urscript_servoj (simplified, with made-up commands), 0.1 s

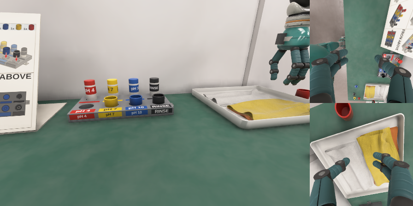R joints 92 75 -68 51 -86 90 12, 578 -527 911, 0 -1 -100, -97 26 0, 55, tips 0 -37 146, 12 36 146, -12 36 146. L joints 129 87 -66 114 -55 110 63, 369 249 1152, 0 1 -100, 100 -1 0, 64, tips 0 41 145, 12 -40 147, -12 -40 147. Torso joints 425. Base. Head -12 20. Camera 193 -19 999, 92 -20 -34, -21 -98 0
right: servoj([1.5978, 1.3151, -1.1851, 0.8874, -1.4939, 1.5665, 0.2035])
right: rq_move(143)
right: set_thumb([0.000, -0.037, 0.146])
right: set_index([0.012, 0.036, 0.146])
right: set_middle([-0.012, 0.036, 0.146])
left: servoj([2.2473, 1.5117, -1.1508, 1.9905, -0.9628, 1.9176, 1.1076])
left: rq_move(125)
left: set_thumb([0.000, 0.041, 0.145])
left: set_index([0.012, -0.040, 0.147])
left: set_middle([-0.012, -0.040, 0.147])
set_torso([0.425])
set_base([0.000, 0.000, 0.0000])
set_head([-0.2100, 0.3502])

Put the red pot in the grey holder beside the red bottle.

right: servoj([1.5989, 1.3138, -1.1854, 0.8875, -1.4948, 1.5673, 0.2050])
right: set_index([0.012, 0.036, 0.147])
left: servoj([2.2459, 1.5132, -1.1512, 1.9895, -0.9641, 1.9177, 1.1044])
left: rq_move(124)
left: set_index([0.012, -0.041, 0.147])
left: set_middle([-0.012, -0.041, 0.147])
set_base([0.002, -0.031, 0.0000])
